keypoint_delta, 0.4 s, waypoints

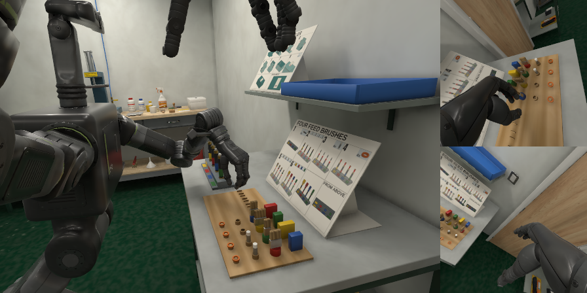R 8 -35 285, 1 100 0, 98 -1 21, 96, tips 15 -12 123, 21 106 124, 4 106 125, -13 107 122, -28 104 102. L 23 332 715, -2 100 1, -76 -2 65, 19, tips 15 -30 125, 24 -64 126, 7 -63 125, -10 -41 66, -21 -39 60. Base. Camera 462, -2 28 96, 100 7 0

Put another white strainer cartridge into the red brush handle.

R500500500 L524537365505501507500500489t500499500i500500500m500500500l500500500 B500500500
